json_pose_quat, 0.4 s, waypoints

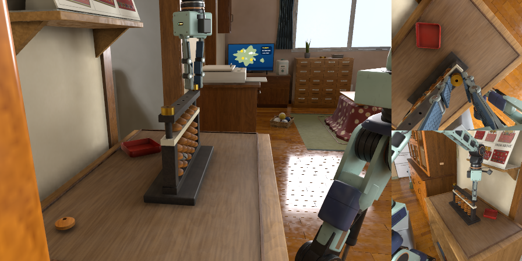R 363 -424 226, 0 0 -100, -96 -28 0, 27. Base. Camera 846 346 339, -51 -81 -27, -84 54 -2
{"arm": {"position": [0.363, -0.424, 0.226], "rotation": [0.001, 0.801, -0.598, 0.002], "gripper": 0.027}, "base": [0.000, 0.000, 0.000]}

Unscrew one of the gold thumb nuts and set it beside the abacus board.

{"arm": {"position": [0.359, -0.427, 0.353], "rotation": [0.001, 0.651, -0.759, 0.004], "gripper": 0.017}}
